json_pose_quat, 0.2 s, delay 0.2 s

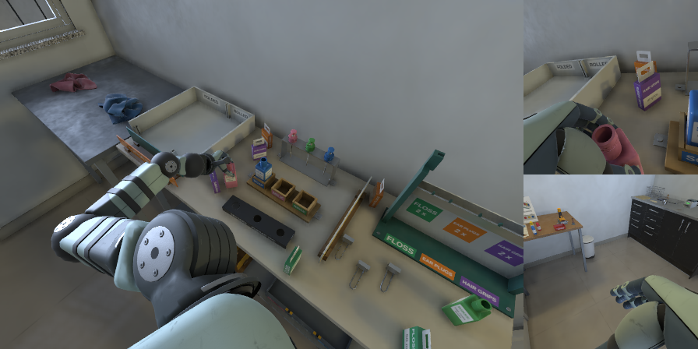R 468 -372 1324, 64 -26 -73, -57 -79 -21, 81, tips 13 -10 103, 18 89 104, 3 90 105, -11 90 102. L 287 586 901, 49 -19 -85, -37 -93 -1, 40, tips 13 -10 105, 18 -62 105, 3 -63 105, -11 -62 102. Base. Head 58 50. Camera 92 67 1516, 34 54 -77, 85 -53 0
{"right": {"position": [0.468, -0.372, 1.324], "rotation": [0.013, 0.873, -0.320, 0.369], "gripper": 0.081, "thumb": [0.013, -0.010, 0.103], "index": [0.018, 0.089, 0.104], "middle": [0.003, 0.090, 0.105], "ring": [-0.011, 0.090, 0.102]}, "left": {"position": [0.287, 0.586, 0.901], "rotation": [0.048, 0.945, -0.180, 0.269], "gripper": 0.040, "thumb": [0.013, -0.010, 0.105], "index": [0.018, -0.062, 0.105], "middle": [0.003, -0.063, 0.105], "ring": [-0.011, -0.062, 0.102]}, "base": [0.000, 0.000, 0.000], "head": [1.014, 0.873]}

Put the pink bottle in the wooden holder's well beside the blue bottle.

{"right": {"rotation": [0.012, 0.872, -0.320, 0.369]}, "left": {"position": [0.293, 0.578, 0.952], "rotation": [0.055, 0.941, -0.200, 0.268], "gripper": 0.024, "thumb": [0.014, -0.033, 0.100], "index": [0.017, -0.048, 0.102], "middle": [0.004, -0.055, 0.103], "ring": [-0.011, -0.058, 0.102]}}
